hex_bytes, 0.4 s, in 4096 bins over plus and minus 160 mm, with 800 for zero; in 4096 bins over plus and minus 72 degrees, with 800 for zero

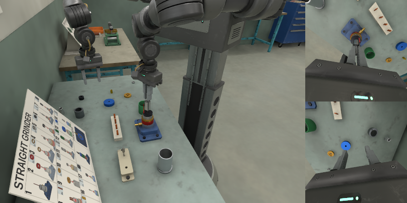R -281 426 814, 0 100 -1, -90 0 -45, 53. L -13 423 672, 0 100 0, -73 -1 68, 7. Base. Camera 607, 1 55 83, 100 -2 0

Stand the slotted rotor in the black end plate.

80080080080080080083F7EC7FC84B8067FB812FFF800800800
